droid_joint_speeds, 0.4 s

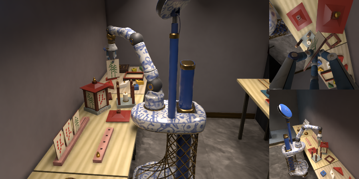R joints 30 21 -17 70 7 90 10, 420 -307 424, 2 2 -100, 56 -83 -1, 0, tips 0 -9 145, 5 4 145, -5 5 145. Torso joints 577. Base. Camera 6 1474 920, 12 -91 -39, -99 -12 -3

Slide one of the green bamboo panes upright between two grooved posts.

[0.40, 0.23, -0.19, -0.29, 0.15, 0.09, 0.08, 0.74, 0.000, 0.000, 0.000, 0.000, 0.000, 0.000, 0.000, 0.000, 0.000, 0.000, 0.000, 0.000, 0.000]
